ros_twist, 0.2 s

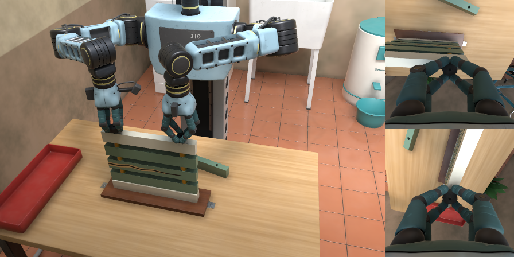R 523 -102 263, 0 0 -100, 94 33 0, 5, tips 18 -10 131, 19 11 131, -19 12 131, -19 -11 131. L 523 98 262, 0 0 -100, -5 100 0, 1, tips 19 9 130, 19 -8 130, -19 -8 130, -19 6 129. Base. Camera 1229 346 839, -77 -23 -60, -26 96 -4

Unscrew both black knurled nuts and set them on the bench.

right_twist: {linear: {x: -0.001, y: 0.002, z: 0.001}, angular: {x: 0.00, y: 0.00, z: 0.69}}
right_gripper: {position: 0.005}
right_thumb: {thumb_x: 0.000, thumb_y: 0.000, thumb_z: 0.000}
right_index: {index_x: 0.000, index_y: 0.000, index_z: 0.000}
right_middle: {middle_x: 0.000, middle_y: -0.005, middle_z: 0.001}
right_ring: {ring_x: 0.000, ring_y: 0.000, ring_z: 0.000}
left_twist: {linear: {x: -0.001, y: 0.004, z: 0.002}, angular: {x: -0.01, y: 0.03, z: 0.70}}
left_gripper: {position: 0.001}
left_thumb: {thumb_x: 0.000, thumb_y: 0.000, thumb_z: 0.000}
left_index: {index_x: 0.000, index_y: 0.000, index_z: 0.000}
left_middle: {middle_x: 0.000, middle_y: 0.000, middle_z: 0.000}
left_ring: {ring_x: 0.000, ring_y: 0.000, ring_z: 0.000}
cmd_vel: {linear: {x: 0.000, y: 0.000}, angular: {z: 0.00}}
